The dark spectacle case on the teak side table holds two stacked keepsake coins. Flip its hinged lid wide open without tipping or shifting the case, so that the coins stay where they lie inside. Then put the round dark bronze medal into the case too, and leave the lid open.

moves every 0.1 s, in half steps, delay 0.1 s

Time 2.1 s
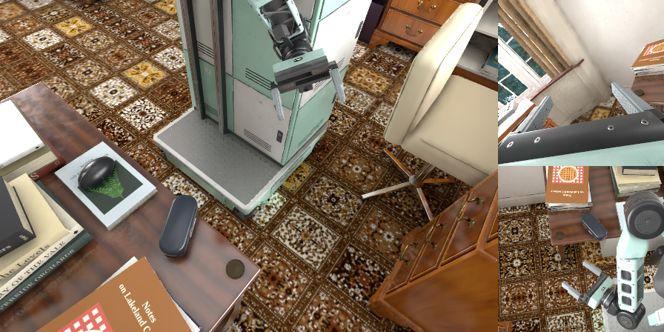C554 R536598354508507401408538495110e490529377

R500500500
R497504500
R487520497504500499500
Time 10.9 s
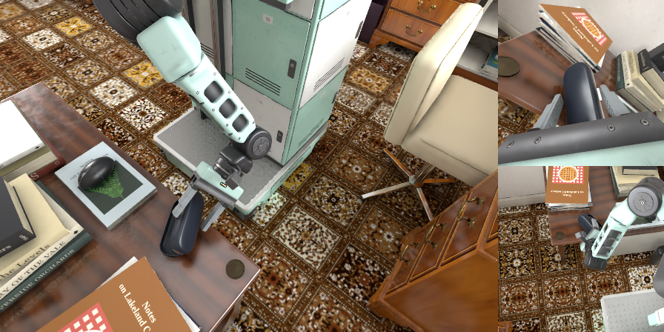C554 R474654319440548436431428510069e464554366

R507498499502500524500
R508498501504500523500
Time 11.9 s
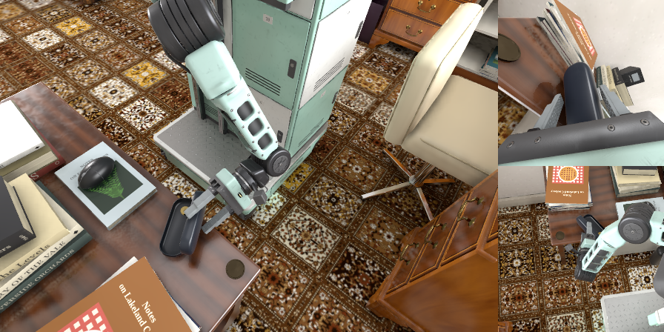C554 R477654319426526438463407506069e479566372

R508502501504500523500
R507502499504500523500
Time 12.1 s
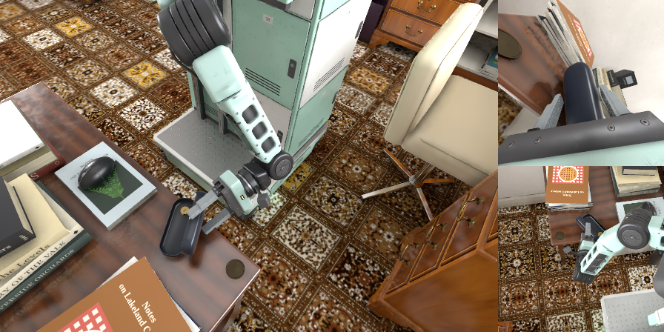C554 R478655318424520438471404505069e481569373

R507502499502500522510
R504502502502500514509
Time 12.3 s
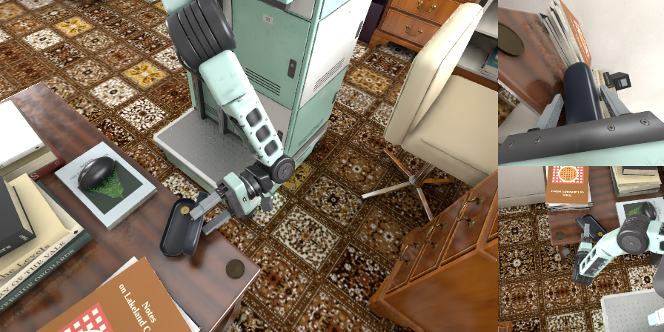C554 R479655318422514439480402503069e485575376

hold
hold
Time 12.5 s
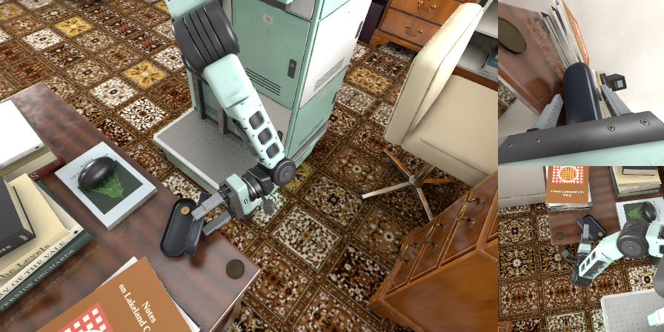C554 R479655318422512439482402503079e485576377

hold
hold
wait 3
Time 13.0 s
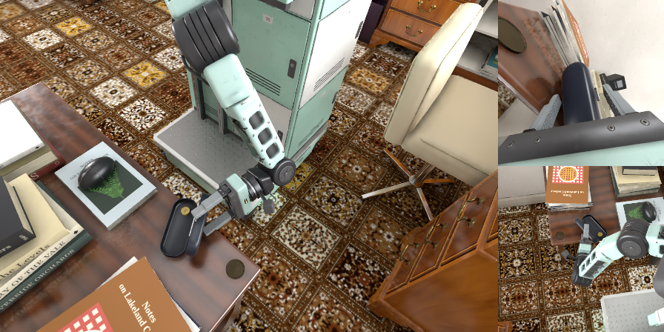C554 R479655319422512439482402503079e485576377

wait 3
R500500500
hold
hold
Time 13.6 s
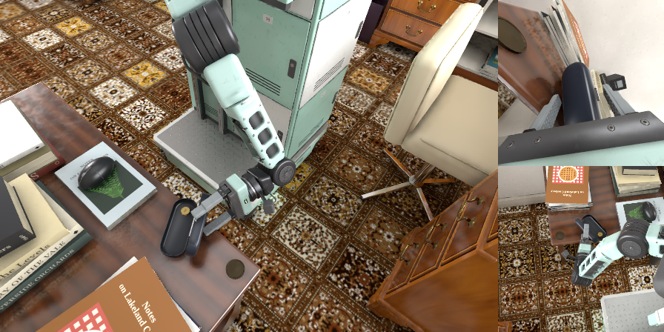C554 R479655318422512439482402503079e485576377

R500498500
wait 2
R519494497
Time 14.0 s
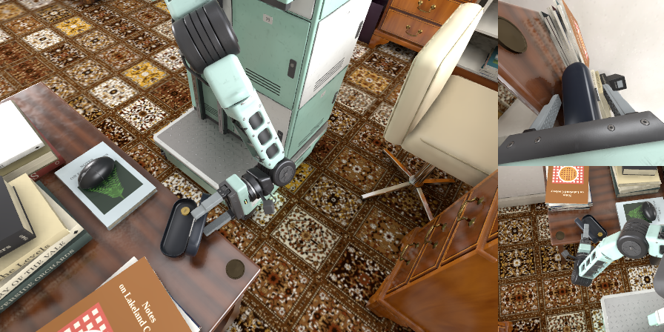C554 R479656318422512439482402503079e485576377

R537490498
R544486497498500491500
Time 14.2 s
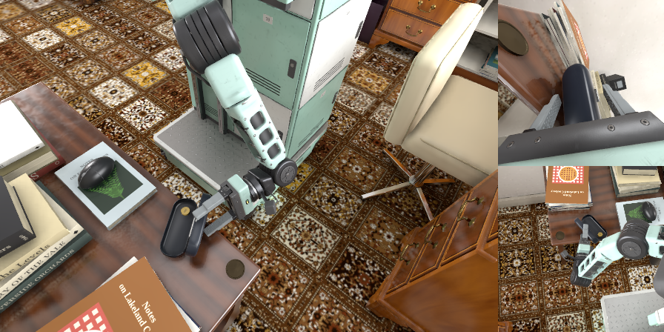C554 R481655318422512439482402503078e486576378

R536482496495500481500
R525478492493502470500
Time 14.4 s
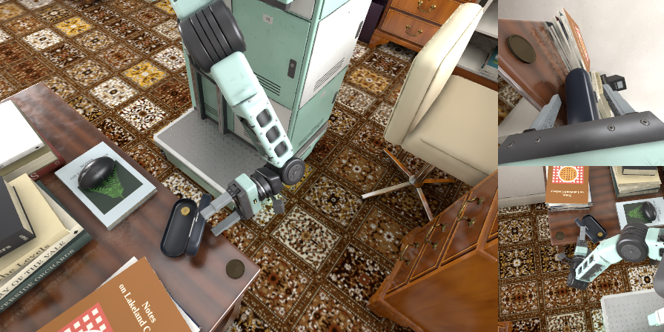C554 R485654318422515439479402504078e488576379

R514482491493502464500
R510482487491502461500
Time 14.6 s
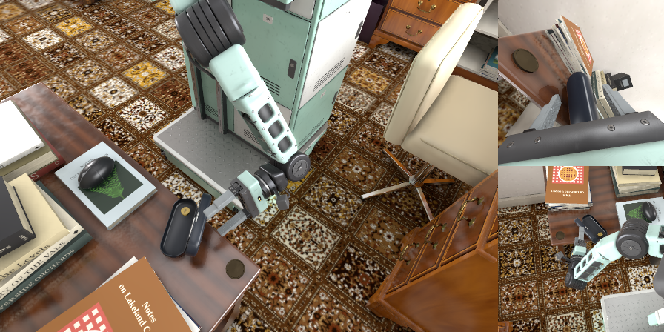C554 R488652317424522439468405506078e488572377

R510484484491502461480
R512486483491502461500
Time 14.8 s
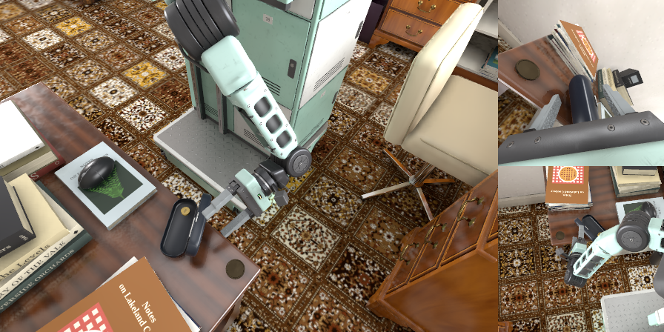C554 R488650315427530438456411509078e485567374

R512488480491502461500
R515490480491502461500
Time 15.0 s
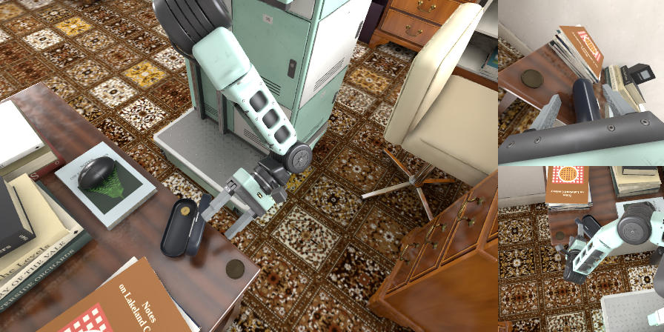C554 R490649313432539438442420513076e480560371

R515492477491502461500
R516496476491502461500
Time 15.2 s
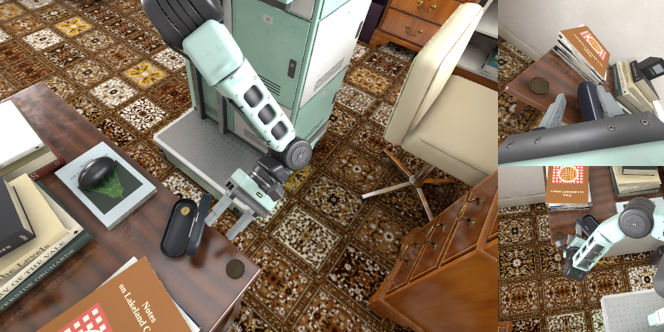C554 R491648312436544437434426515058e478558370

R516498476491502461500
R518500475491502461500
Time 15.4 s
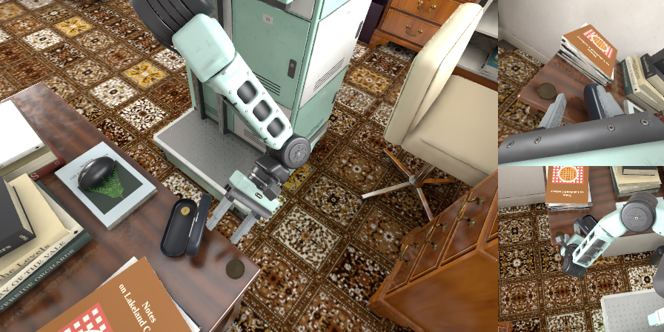C554 R493648309442551436425436518058e475556369

R519500476491502461500e470478491
R519506476491502461500
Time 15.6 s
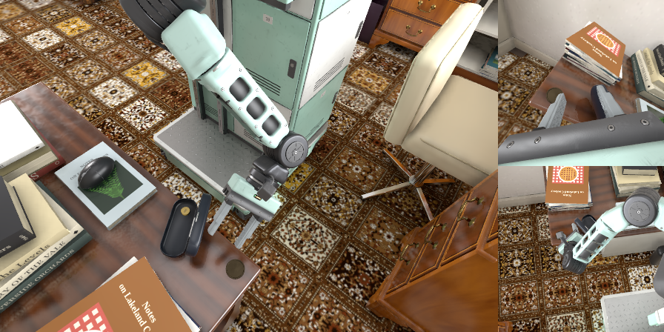C554 R494648306449556435417448520058e471554368

R516508476491502461500
R518512478492502460500
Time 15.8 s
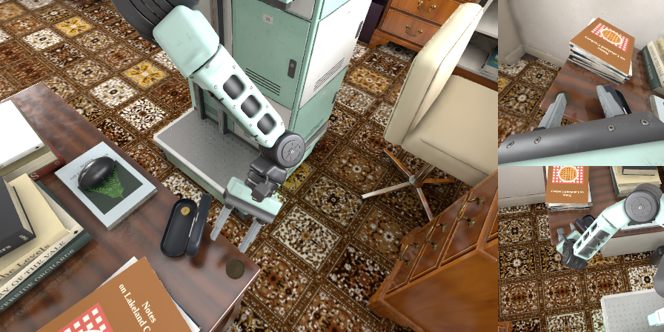C554 R496649304456560433411460523058e469552367

R516514479491502461500
R516520484491502461500
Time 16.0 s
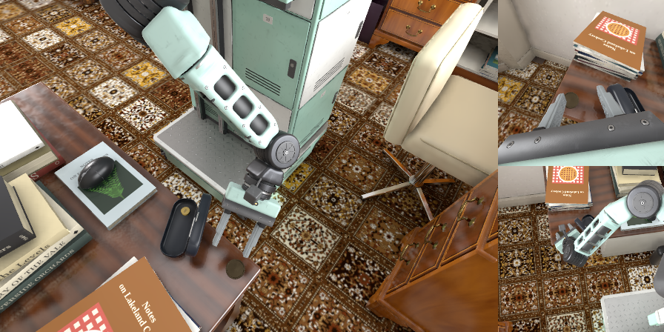C554 R498651301466564431406477525058e463552366

R512522490492500462500
R508518494493500470500
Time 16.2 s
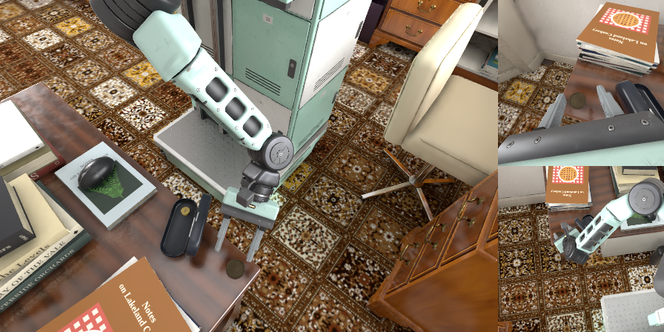C554 R499652300472566430404487526058e462553366

R506514498495500478500
hold
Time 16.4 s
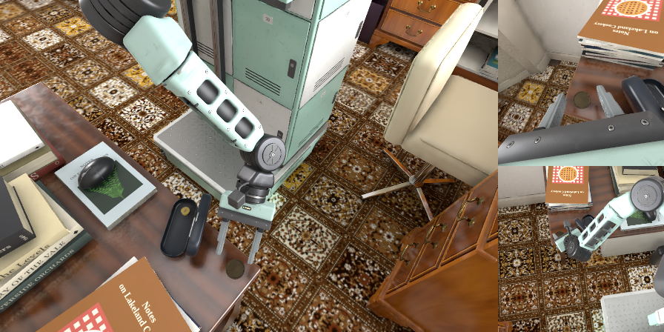C554 R500655299479567429403498526058e457555365

R500502500499500496500
R500498500
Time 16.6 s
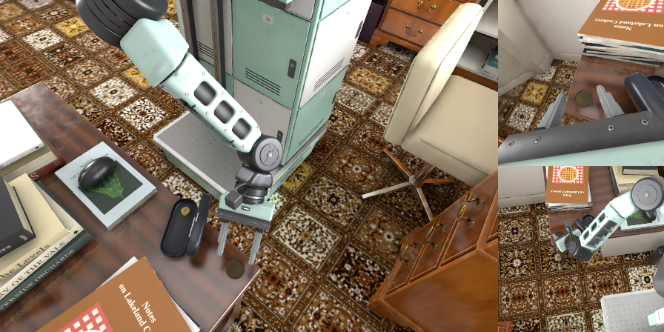C554 R500655299481567428403500526058e456555365

hold
hold
R499516496
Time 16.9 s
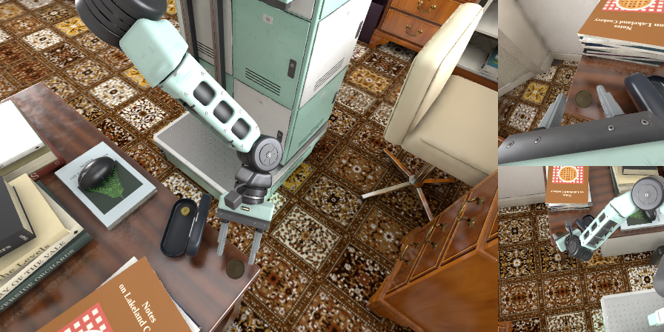C554 R500655299481567428403500526058e456555365

R500534490
R498546488
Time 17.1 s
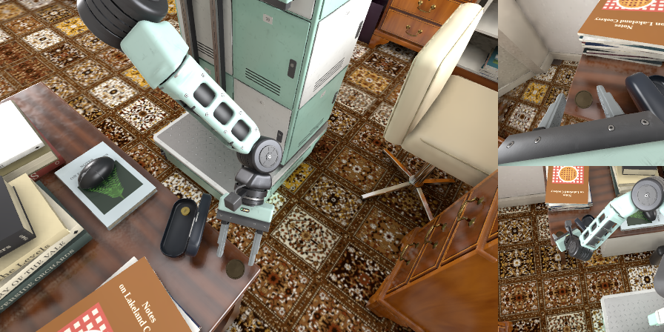C554 R500657299481567428403500526058e456556365

R500540490
R501534494
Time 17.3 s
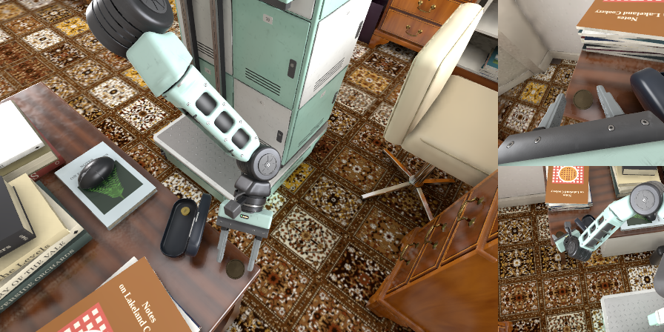C554 R500663297481567428403500526058e458562366

R500524497
R499512498
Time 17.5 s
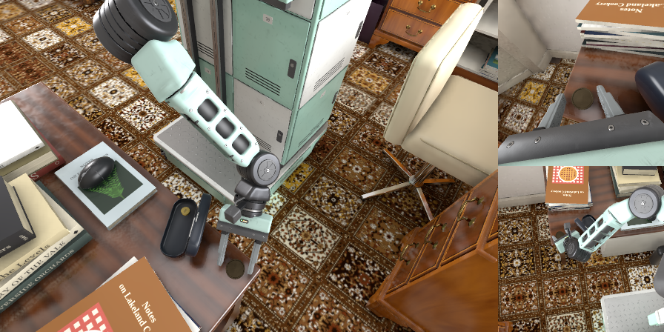C554 R500665297481567428403500526058e459565367

hold
hold
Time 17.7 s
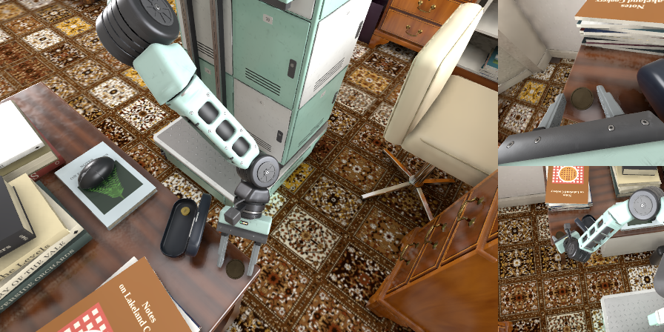C554 R500666297481567428403500526058e459565367

R500498500500500500479
hold
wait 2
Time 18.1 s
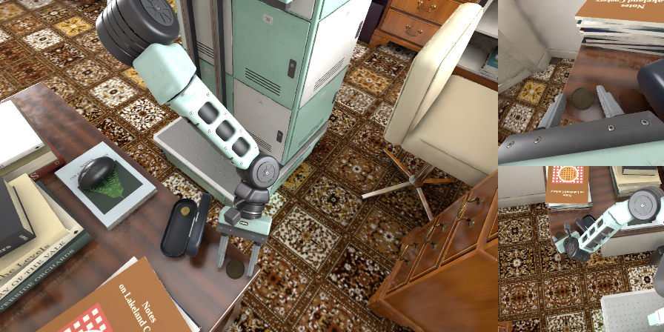C554 R500666297481567428403500526058e459566367

hold
hold
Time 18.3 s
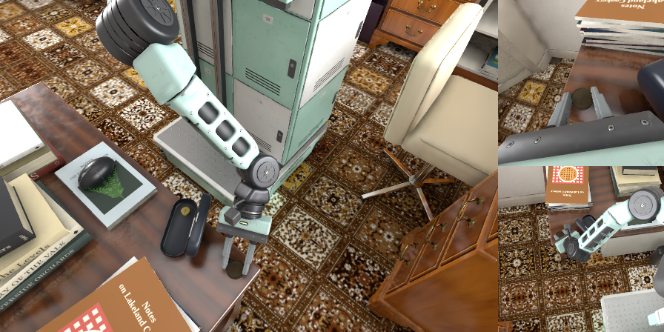C554 R500666297481567428403500526037e459565367

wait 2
R500500500500500500517
R502498499
R502500499
hold
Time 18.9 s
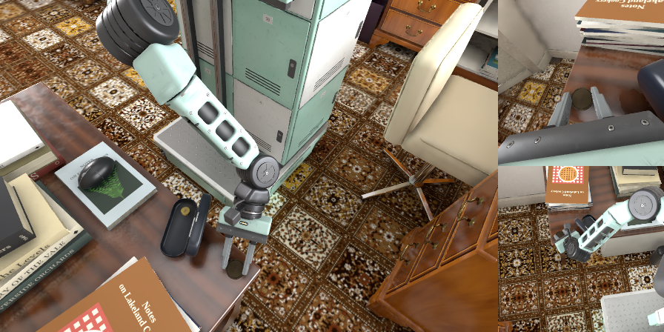C554 R500666296481567428403500526037e459566367

R500504500
R500506500
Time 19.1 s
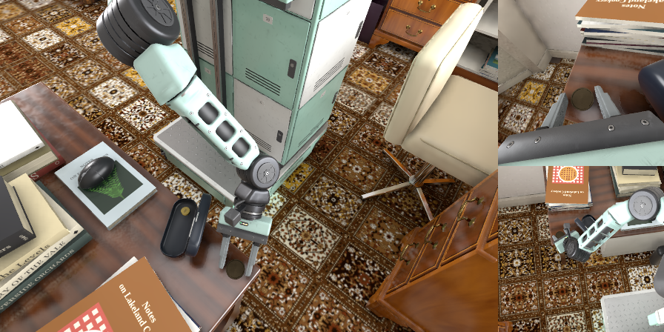C554 R500666296481567428403500526054e459566367

R500504500500500500483
hold
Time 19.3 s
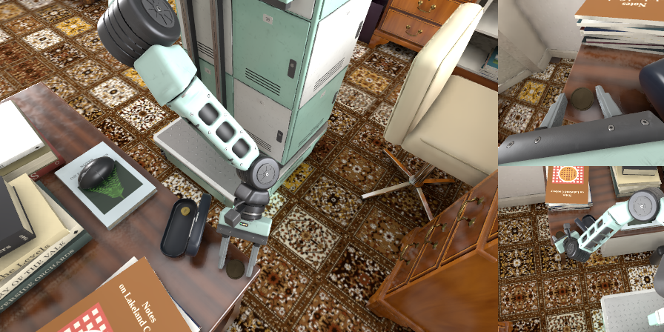C554 R500667296481567428403500526054e459567367

hold
hold
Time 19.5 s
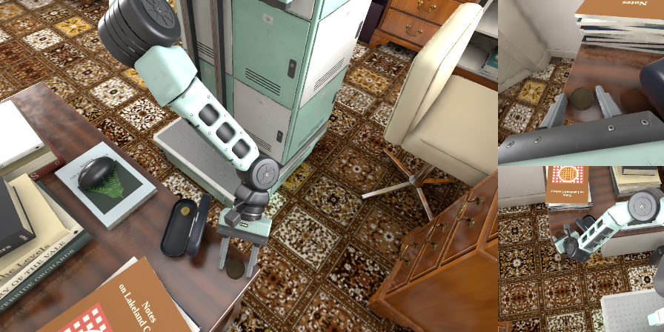C554 R500667296481567428403500526054e459567367

hold
hold
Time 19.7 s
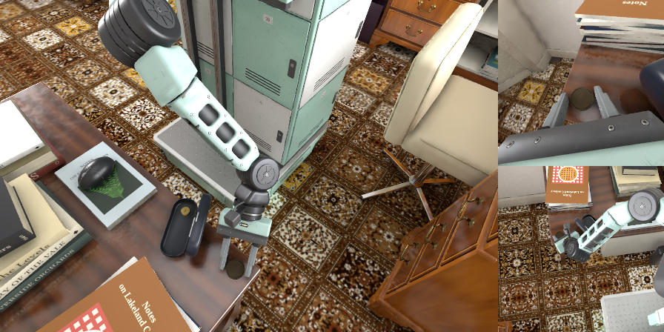C554 R500667296481567428403500526043e459567367

hold
R501498502498500501493
R501498502498500501504
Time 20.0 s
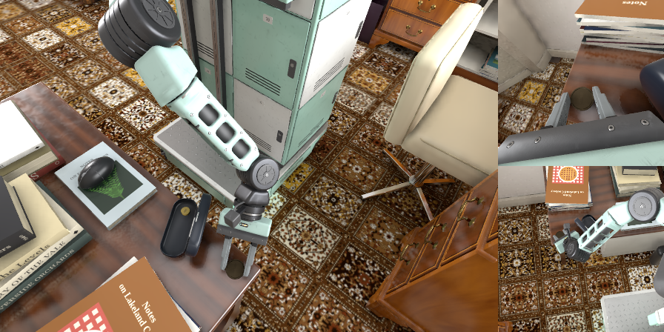C554 R500667296481567428403500526043e459567367

hold
hold
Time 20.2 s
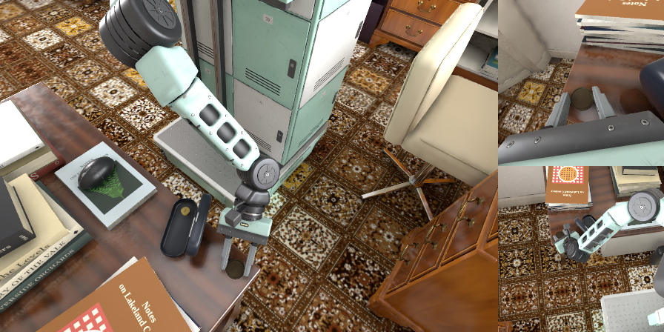C554 R500667296480567428403500526043e460567367

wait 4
R498476501500498500500
R500452500500494500500
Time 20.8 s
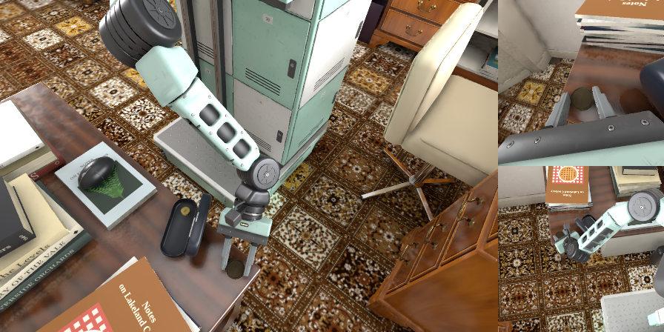C554 R500666296481567428403500526043e459566367

R500422500500482500500
R501408502500470500500
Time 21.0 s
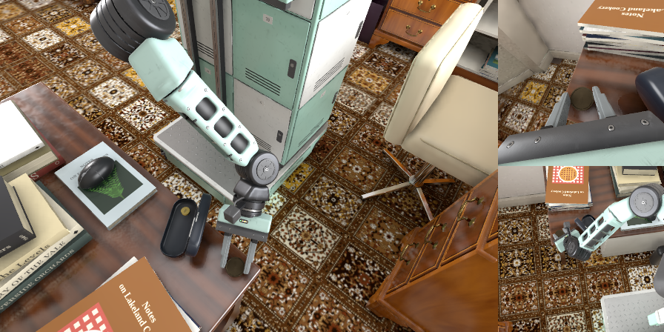C554 R500661296483567428403500523043e458563366

R497400505500462500500
R494400508500460500500
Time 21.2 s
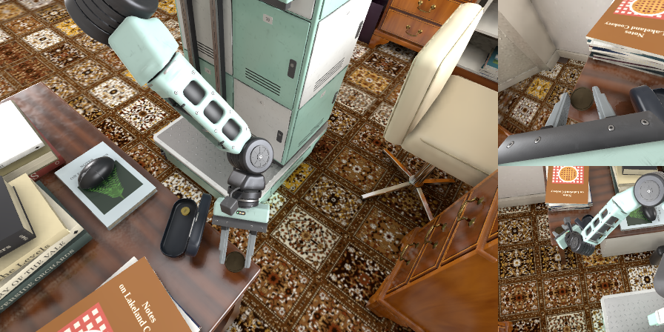C554 R500652296491567426401500512043e453554365

R486404511500460500500e430396506
R480404514500460500500e426398514
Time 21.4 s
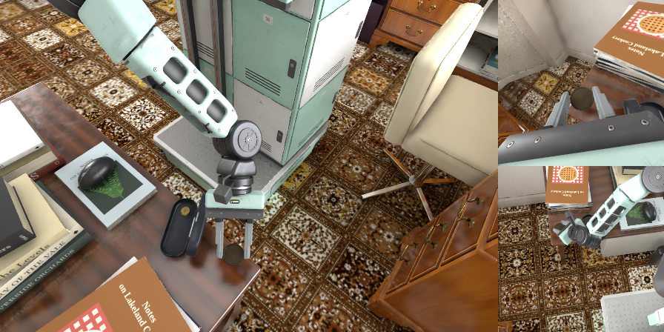C554 R499640297504566425400500494043e443539365

R470410520502460499500e420404522
R461416525502460499500
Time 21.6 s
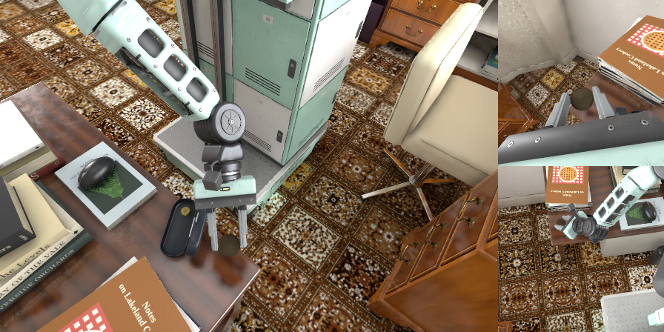C554 R496631299514567427402500481043e435529367

R450426531500458500500
R441440536500458500500
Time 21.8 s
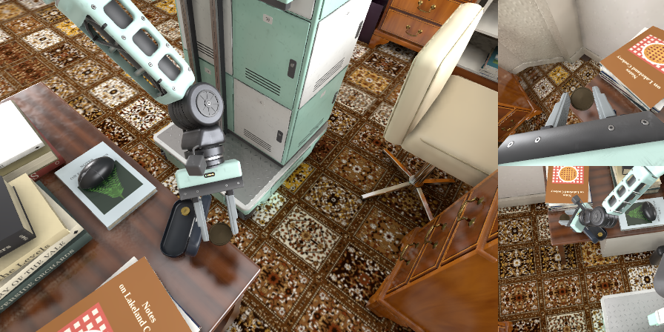C554 R493625301522567429404500471043e430525368

R431464539500458500500
R424486543500460500500
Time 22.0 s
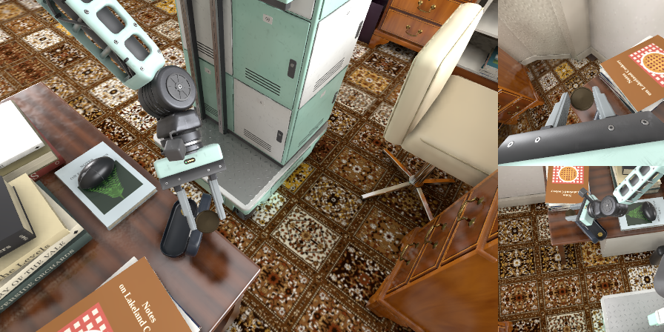C554 R485619306534567434411500454043e415517375

R426516543500460500500
R432540541499460498500
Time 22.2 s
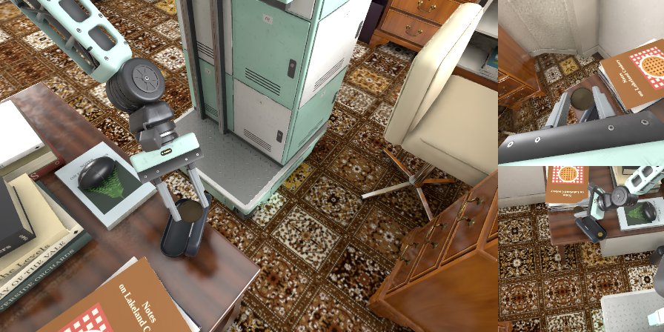C554 R477620310542567439418500442043e403519379

R446562535499458498500
R455578530500458500500
